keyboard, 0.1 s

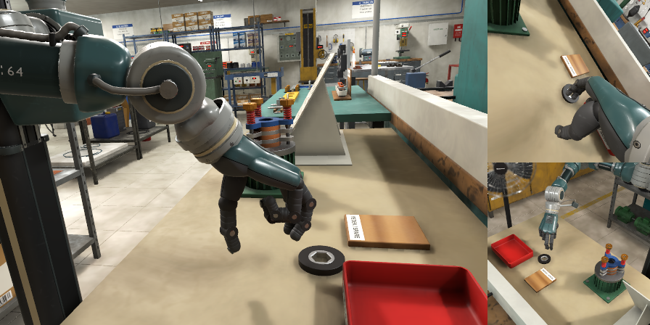R 12 211 398, -2 100 0, 92 2 39, 65, tips 15 7 124, 23 87 125, 6 87 125, -10 40 66, -21 39 59. Base. Camera 264, -2 28 96, 100 7 0

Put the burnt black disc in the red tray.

> d4 r4 w1
